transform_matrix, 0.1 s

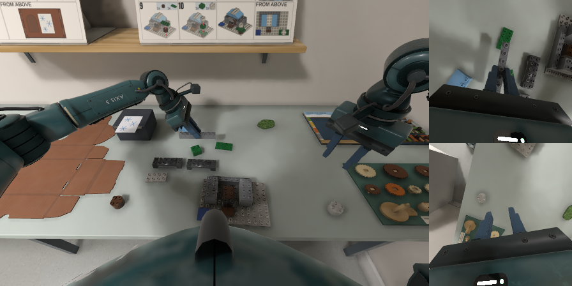R 357 -290 157, 1 -1 -100, 78 63 0, 35. L 538 61 70, 0 -49 -87, -100 1 -1, 14. Base. Head 0 46. Camera 110 0 459, 70 0 -72, 0 -100 0
right matrix: -0.632 0.775 0.006 0.357 0.775 0.632 -0.012 -0.290 -0.013 -0.003 -1.000 0.157; gripper: 0.035
left matrix: -0.011 -1.000 0.000 0.538 -0.872 0.010 -0.490 0.061 0.490 -0.005 -0.872 0.070; gripper: 0.014
base: 0.000 0.000 0.000
head: 0.000 0.799

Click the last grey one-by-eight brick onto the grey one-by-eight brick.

left matrix: -0.024 -1.000 -0.014 0.491 -0.871 0.028 -0.491 0.029 0.491 0.001 -0.871 0.086; gripper: 0.000
